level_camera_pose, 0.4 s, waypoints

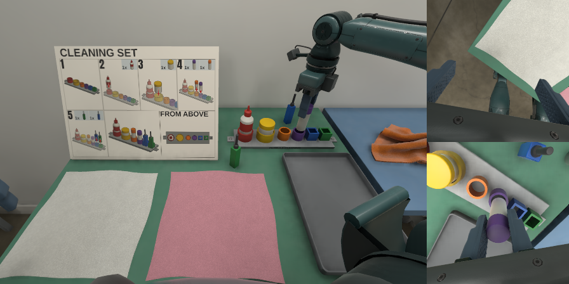R 261 324 493, 2 100 -2, 70 0 72, 27. L -359 270 143, 0 100 0, 91 0 42, 110. Base. Head -25 42. Camera 435, 0 67 74, 100 0 0
R565581373502600498570500572027 L410568286500600500591500542110 B500500500 E500500

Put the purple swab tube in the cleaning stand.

R565586373502600498570500572021
